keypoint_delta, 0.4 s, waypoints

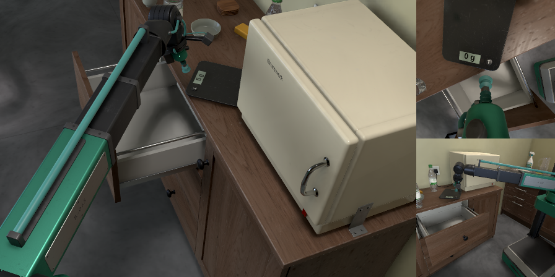R 0 906 1110, 31 94 13, 15 8 -98, 40. Camera 1794, 5 73 68, 100 -7 0

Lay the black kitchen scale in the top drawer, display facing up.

R663493548425520469424509468
